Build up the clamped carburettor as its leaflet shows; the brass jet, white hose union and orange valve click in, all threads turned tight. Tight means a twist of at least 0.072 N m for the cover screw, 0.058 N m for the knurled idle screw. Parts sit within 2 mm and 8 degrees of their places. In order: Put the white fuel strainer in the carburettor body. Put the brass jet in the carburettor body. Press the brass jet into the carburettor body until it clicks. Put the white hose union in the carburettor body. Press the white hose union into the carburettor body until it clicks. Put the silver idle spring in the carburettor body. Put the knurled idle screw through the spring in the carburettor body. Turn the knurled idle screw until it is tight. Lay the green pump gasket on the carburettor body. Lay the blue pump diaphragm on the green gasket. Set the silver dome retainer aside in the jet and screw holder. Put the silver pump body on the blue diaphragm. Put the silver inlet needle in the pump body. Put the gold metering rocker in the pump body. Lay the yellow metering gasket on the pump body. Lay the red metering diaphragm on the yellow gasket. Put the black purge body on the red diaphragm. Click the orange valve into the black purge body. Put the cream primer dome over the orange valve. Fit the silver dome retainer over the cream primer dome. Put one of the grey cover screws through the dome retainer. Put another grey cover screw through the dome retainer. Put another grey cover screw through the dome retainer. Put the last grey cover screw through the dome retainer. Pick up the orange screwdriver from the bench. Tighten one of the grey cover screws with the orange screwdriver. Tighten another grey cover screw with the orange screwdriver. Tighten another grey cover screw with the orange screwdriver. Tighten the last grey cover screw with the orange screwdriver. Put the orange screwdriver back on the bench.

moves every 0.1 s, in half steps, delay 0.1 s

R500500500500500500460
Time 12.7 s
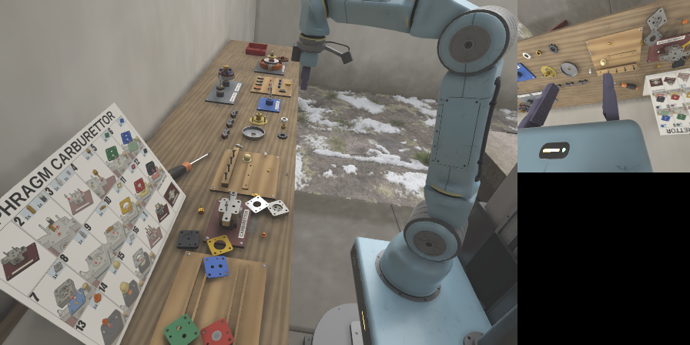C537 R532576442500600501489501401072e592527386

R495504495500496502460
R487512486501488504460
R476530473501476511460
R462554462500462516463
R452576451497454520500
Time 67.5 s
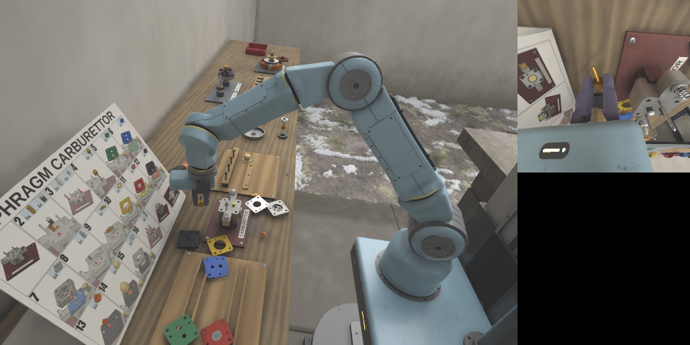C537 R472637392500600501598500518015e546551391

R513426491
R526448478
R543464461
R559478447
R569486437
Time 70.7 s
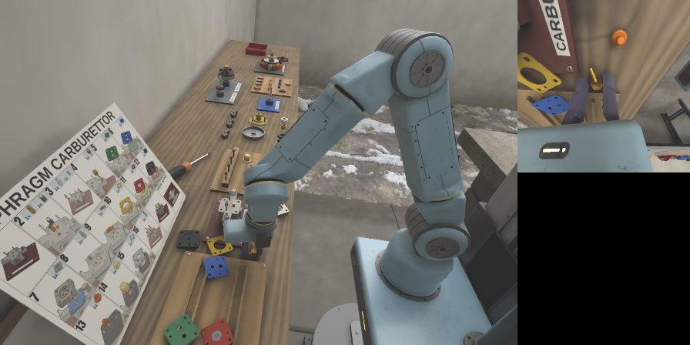C537 R508646361499600501598500518023e563536376

R500482500
R500468500
R501468496510500500500
R502482492520500503500
R501490486533500506500
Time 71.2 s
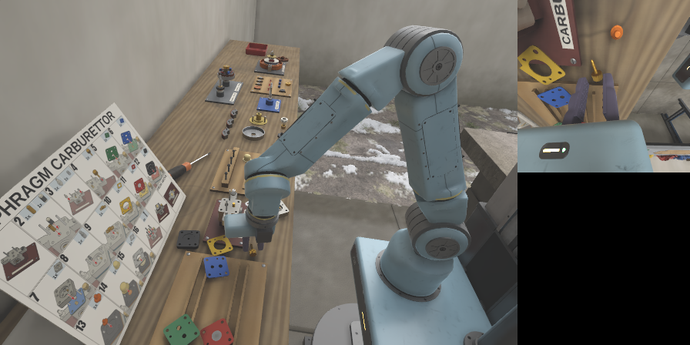C537 R508641361499600504598500518023e566534375

R503492486546500507500
R502494482548500508500
R501496486541500508500
R501496488541500508500
R502496484545500509500
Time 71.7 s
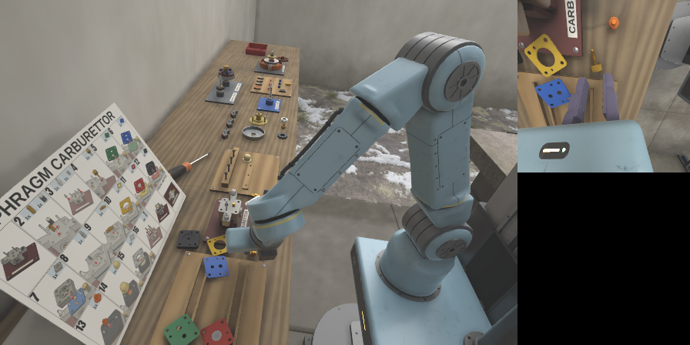C537 R509639357494593536598500518023e566535361

R501498486545500509500
R502500490539500508500
R501508502526500504500
R499514512512500501500
R497512512
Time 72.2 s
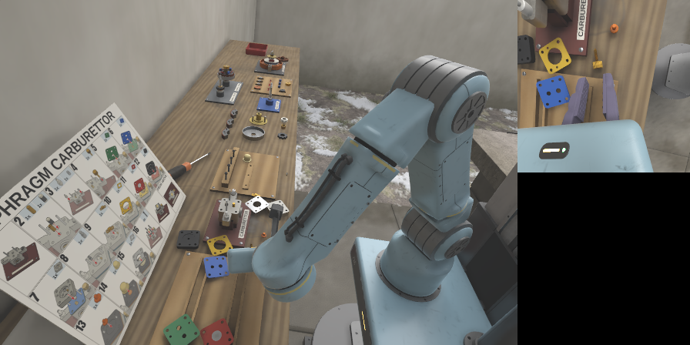C537 R509639354487572568598501518023e561540347

hold
hold
hold
R498508508
R496518517
R495522519
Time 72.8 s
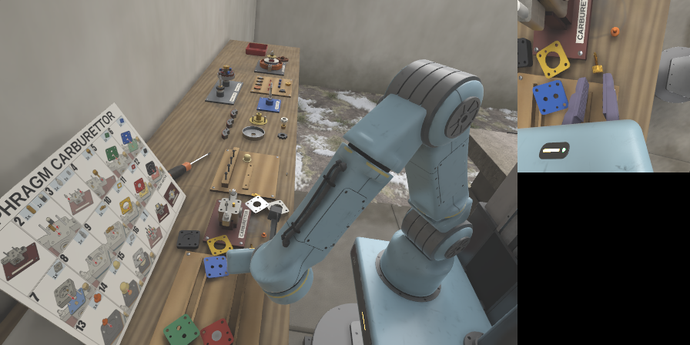C537 R508641357487571569598500518023e560541347

R496518516
R497512512
R496506507
R497502503
hold
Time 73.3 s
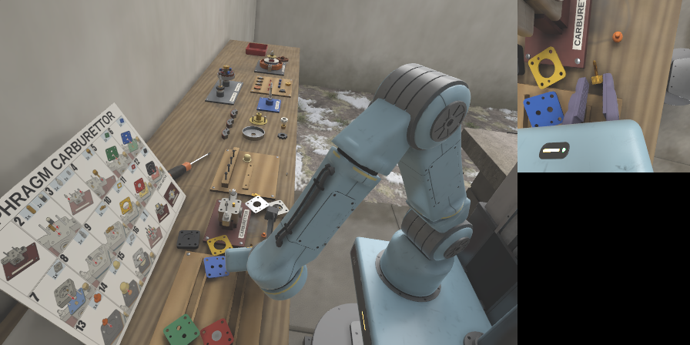C537 R507645360487571569598500518023e557543347

R500500500500500500488
hold
hold
hold
hold
